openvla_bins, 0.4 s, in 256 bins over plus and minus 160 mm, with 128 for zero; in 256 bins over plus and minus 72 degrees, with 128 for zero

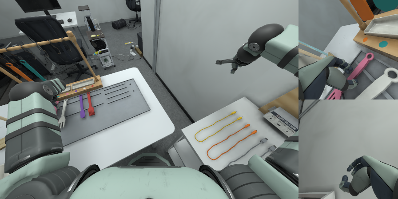R 447 -159 533, 32 52 79, 46 -82 36, 7, tips 15 25 90, 15 53 92, 6 36 62, -8 34 56. L -636 68 668, -2 58 81, 92 -30 24, 26, tips 13 -20 105, 20 -58 106, 6 -59 105, -8 -34 55. Base. Head 0 55. Camera 618, 0 -57 -82

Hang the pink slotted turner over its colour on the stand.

128 128 128 128 128 128 22 128 128 128 128 128 128 128 128 128 128 128 128 128 130 132 128 127 128 79 128 126 128 128 128 128 128 128 128 128 128 128 128 128 128 128 128
